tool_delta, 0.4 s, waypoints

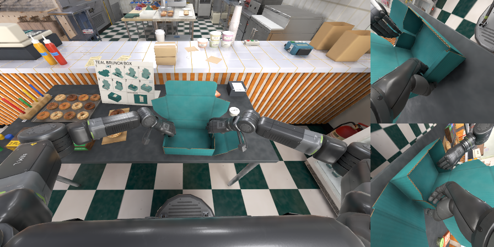R 163 559 392, 11 88 46, -99 7 9, 20, tips 15 29 125, 21 64 125, 3 64 125, -13 62 121, -28 64 109. L -108 617 405, -17 93 32, -98 -20 6, 3, tips 15 -39 123, 18 -57 123, 4 -57 122, -12 -56 121, -27 -59 109. Base. Head -1 51. Camera 655, 0 78 62, 100 0 0

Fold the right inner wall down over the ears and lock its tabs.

R470407446493542531549t500475500i500525500m501525501r500528500l500527499 L502501504499500500497t505466481i502517493m501506497r500503499l500500500 B500500500 E501500
